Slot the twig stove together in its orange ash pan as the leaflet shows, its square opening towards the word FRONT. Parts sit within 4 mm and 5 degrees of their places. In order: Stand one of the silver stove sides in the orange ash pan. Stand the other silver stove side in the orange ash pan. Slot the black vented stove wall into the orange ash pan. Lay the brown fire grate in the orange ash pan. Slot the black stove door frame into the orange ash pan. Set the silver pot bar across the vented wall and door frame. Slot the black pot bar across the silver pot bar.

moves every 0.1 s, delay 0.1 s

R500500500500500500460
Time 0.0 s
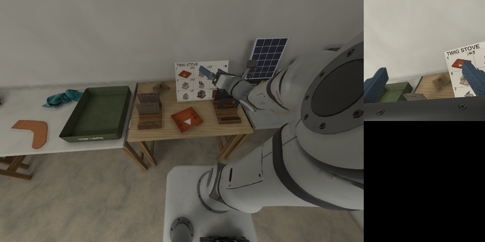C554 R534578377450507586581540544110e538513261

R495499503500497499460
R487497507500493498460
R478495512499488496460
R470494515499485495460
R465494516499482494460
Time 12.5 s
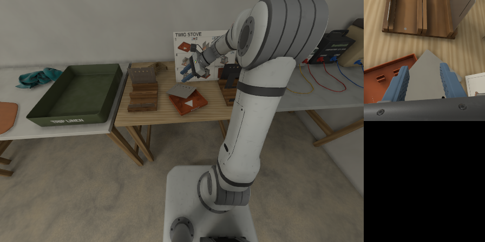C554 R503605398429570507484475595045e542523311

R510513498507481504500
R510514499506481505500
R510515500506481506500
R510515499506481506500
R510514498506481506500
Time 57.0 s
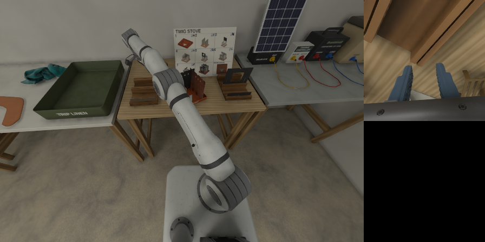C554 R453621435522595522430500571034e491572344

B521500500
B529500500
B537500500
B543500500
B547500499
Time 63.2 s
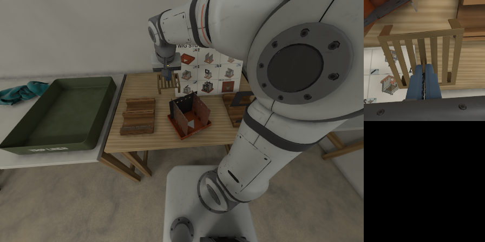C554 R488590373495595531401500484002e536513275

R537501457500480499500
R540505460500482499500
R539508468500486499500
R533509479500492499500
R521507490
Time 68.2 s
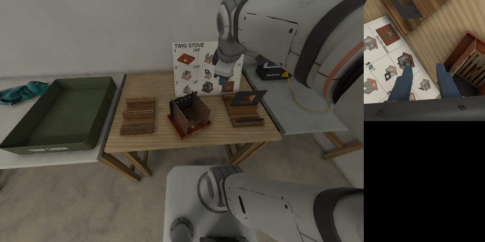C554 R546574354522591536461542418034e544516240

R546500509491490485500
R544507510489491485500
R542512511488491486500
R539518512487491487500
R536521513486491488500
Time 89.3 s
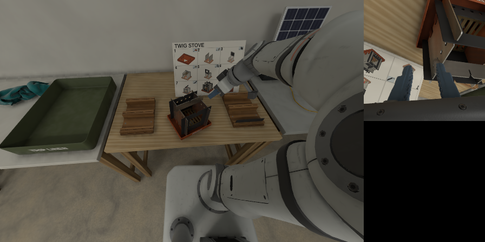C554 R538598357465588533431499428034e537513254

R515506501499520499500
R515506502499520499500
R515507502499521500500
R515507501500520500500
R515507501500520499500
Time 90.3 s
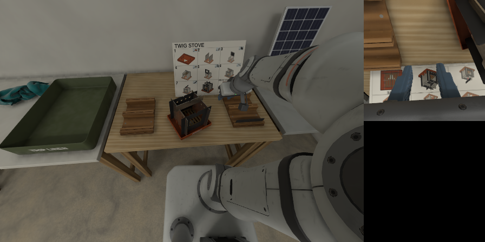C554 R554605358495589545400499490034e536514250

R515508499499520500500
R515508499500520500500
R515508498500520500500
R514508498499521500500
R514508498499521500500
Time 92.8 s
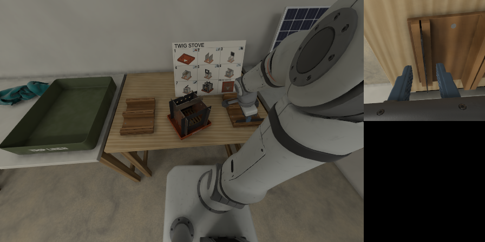C554 R586626345540592503493500600034e542513274

hold
R503505501500500500484
R505511501
R507515501
R506514500
R505512500
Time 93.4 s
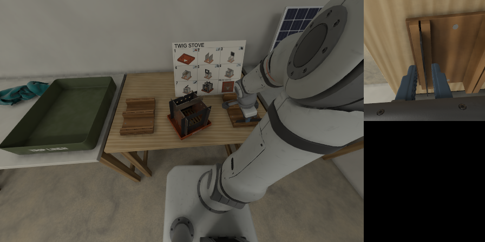C554 R587630345540592503493500600018e544513278

R504509500
hold
hold
R500500500
R500500500500499500482
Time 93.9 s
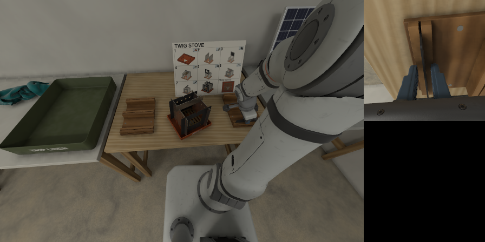C554 R589634345540592503493500600018e545513281

hold
hold
hold
R500500500
hold
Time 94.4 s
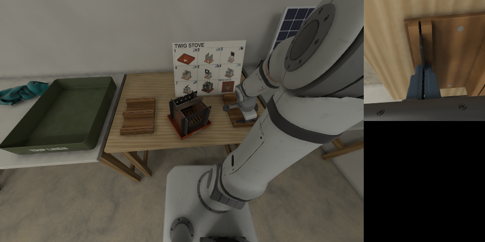C554 R589634345540592503492500600001e545513281

R500496500
R500488500
R500481500
R500479500
R500484500
R500491500
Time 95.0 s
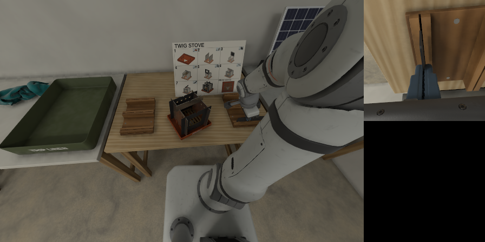C554 R589628345540592503492500600001e543513276

hold
hold
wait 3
R500501500
hold
hold
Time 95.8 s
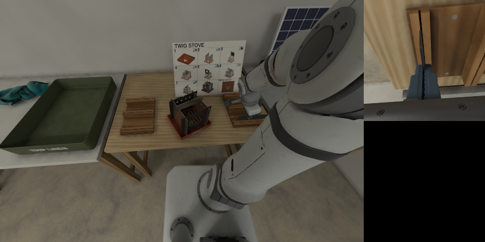C554 R589626345540592503492500600001e543513275

hold
R491490501500497499500
R482481503500493499500
R476476504500487500500
R476479505500483500500
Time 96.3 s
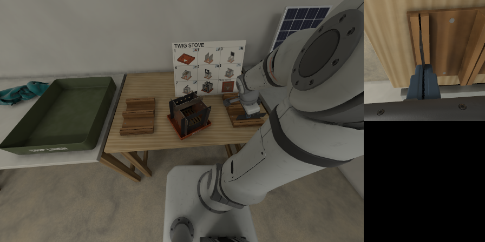C554 R586622345540591505487501599001e542512271

R477481505500480500500
R476482505500479500500
R477483506500479500500
R477483506500479500500
R477483506500479501500
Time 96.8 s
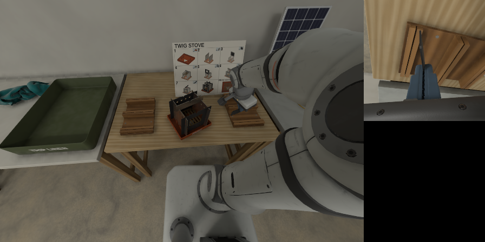C554 R574613348537591518455501590001e539513258

R476483506500479501500
R476484506500480500500
R476485505500480500500
R475484505500479500500
R475485505500479500500
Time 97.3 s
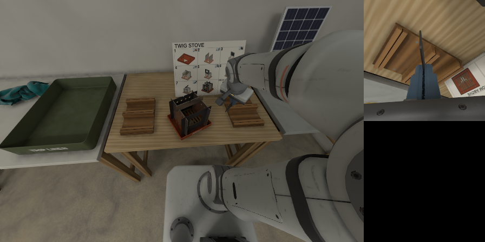C554 R562605351527592529427500568001e539514248

R475485505500479500500
R475485504500480500500
R474485503500480500500
R474486503500479500500
R474487503500479501500
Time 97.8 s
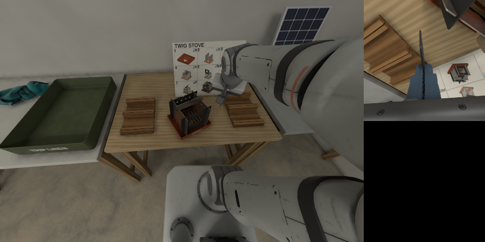C554 R549597353515592537407500537001e540515243

R473487503500479501500
R473487502500479500500
R473487501500479500500
R472489500500480500500
R472490499500480500500
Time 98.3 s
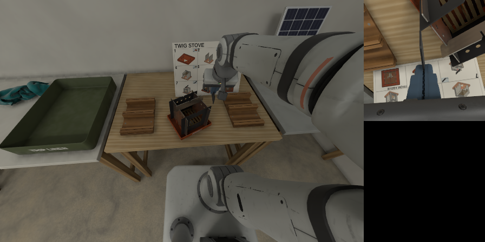C554 R534590354499592540400500498001e543516240

R471492498500479500500
R471494496500479501500
R471499491500479501500
R473504487500480500500
R480511482500485500500
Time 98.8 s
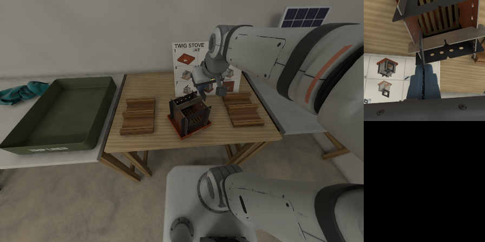C554 R519588352485592537407500462001e546516240

R488515482500491500500
R495512487500496501500
R498505495
hold
hold
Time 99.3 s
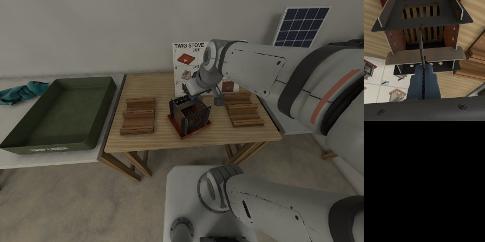C554 R515593346480592535413499452001e547517237

hold
R500503500
R500508500
R499511500500500499500
R499512501
R500513500
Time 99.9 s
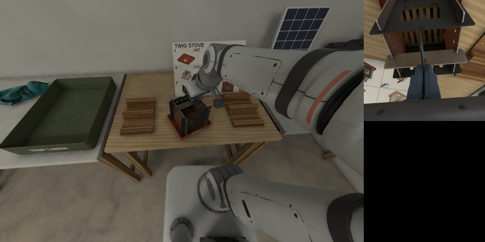C554 R515596346481592535412500452001e547517239

R501513500
R500513500
R500513500
R500512500
R500509500
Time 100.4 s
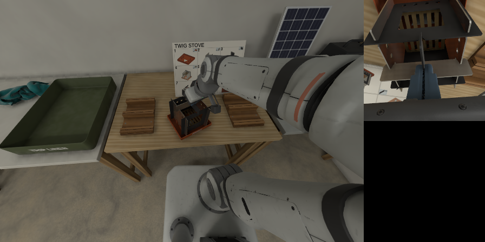C554 R515602346481592535412500452001e547516241

R500506500
hold
hold
R500501500500500500515
hold
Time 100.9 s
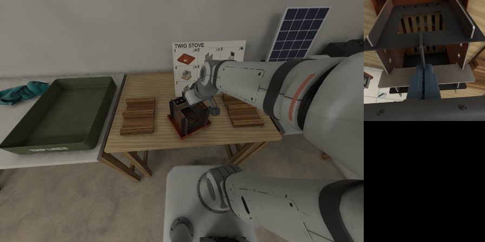C554 R515604346481592535412500452001e546516242

hold
hold
R500498500
R500490500
R500479500499500500534
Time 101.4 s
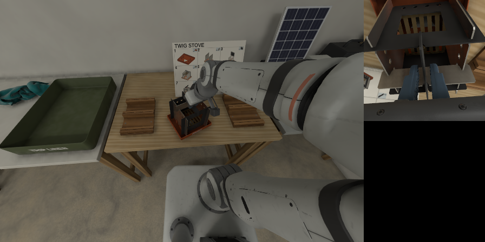C554 R515605346481592535412500452016e546516242

R501468498496500498500
R503462497493500496500
R505456494493500496500
R505454491
R505460490498500499500
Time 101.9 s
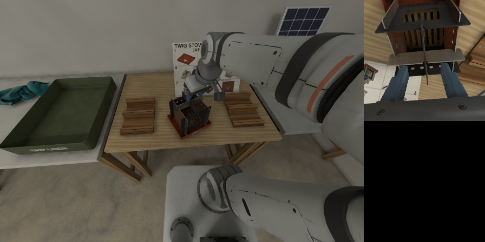C554 R516586344485595527412500452050e547517238

R504471493
R502485498
hold
hold
hold
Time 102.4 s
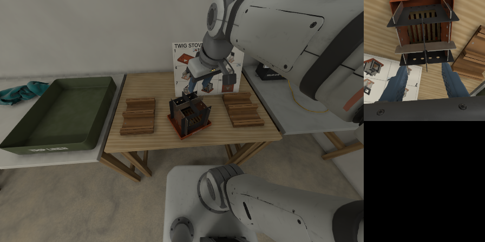C554 R517576342485595526413500452050e548517236

hold
hold
hold
hold
hold
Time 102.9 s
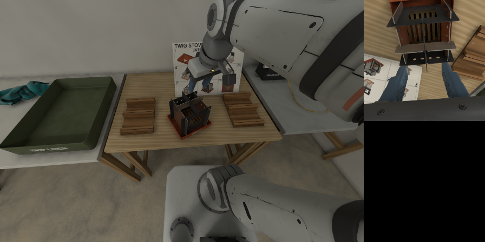C554 R517576342485595526413500452050e548517236

hold
hold
hold
hold
hold
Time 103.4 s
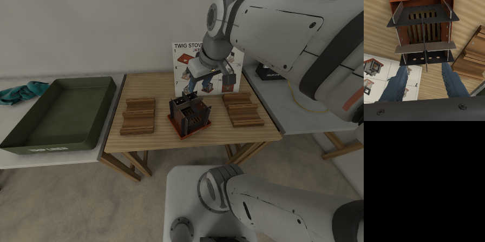C554 R517576342485595526413500452050e548517236

done
